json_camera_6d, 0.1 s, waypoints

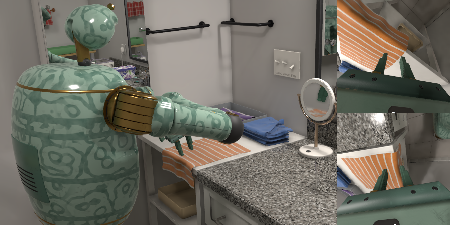R 64 138 1580, 26 82 52, -81 47 -34, 34. L -12 105 1743, 43 80 41, -73 4 68, 35. Base. Camera 1508, -7 -96 -28
{"right": {"position": [0.064, 0.138, 1.580], "rotation": [0.522, 0.335, -0.785, -0.814, 0.471, -0.340], "gripper": 0.034}, "left": {"position": [-0.012, 0.105, 1.743], "rotation": [-0.531, 0.594, -0.605, -0.730, 0.043, 0.683], "gripper": 0.035}, "base": [0.000, 0.000, 0.000]}

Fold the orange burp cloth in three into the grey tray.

{"right": {"position": [0.068, 0.138, 1.585], "rotation": [0.526, 0.353, -0.774, -0.820, 0.450, -0.352], "gripper": 0.034}, "left": {"position": [-0.008, 0.105, 1.743], "rotation": [-0.642, 0.582, -0.500, -0.643, -0.053, 0.764], "gripper": 0.035}, "base": [0.000, 0.000, 0.000]}
